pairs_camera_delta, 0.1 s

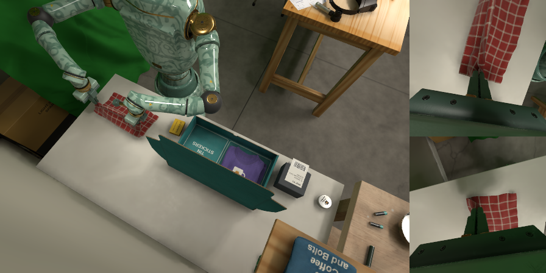R -541 -175 1152, -3 38 92, 48 -80 35, 2. L -314 -75 1090, -24 27 93, 47 -81 36, 2. Base. Camera 1864, 2 -39 -92

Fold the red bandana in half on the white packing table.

R: position x=+6 y=-7 z=+12 rotation rx=+0.1 ry=+0.1 rz=+0.0 grip=-1 | L: position x=+7 y=-9 z=+14 rotation rx=+0.2 ry=-0.7 rz=+0.2 grip=-2
